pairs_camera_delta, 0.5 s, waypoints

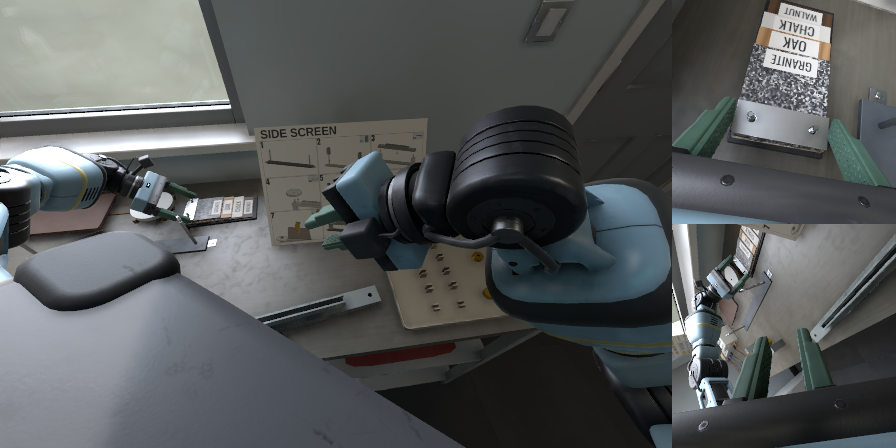R -16 10 323, -63 19 76, 60 74 31, 26. L -432 -50 730, 71 35 61, 18 75 -64, 89. Base. Head 29 49. Camera 555, 0 -66 -75

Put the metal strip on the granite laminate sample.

R: position x=+0 y=+0 z=+0 | L: position x=+0 y=+0 z=+0 grip=+13 | base forward=+0 left=+0 turn_left=+0.0
